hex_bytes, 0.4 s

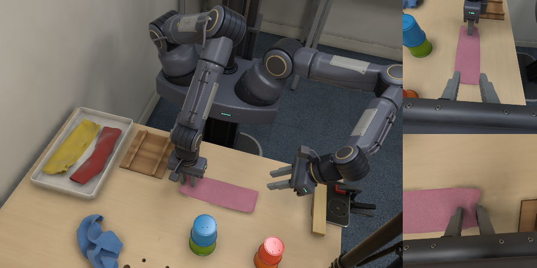R 14 974 618, 5 100 -1, -95 5 31, 25. L 254 841 547, -67 71 21, 30 0 95, 33. Base. Camera 988, 4 76 64, 100 -6 0

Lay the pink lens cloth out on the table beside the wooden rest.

8017E17F581780C809DA8800800800800800800B24800800800
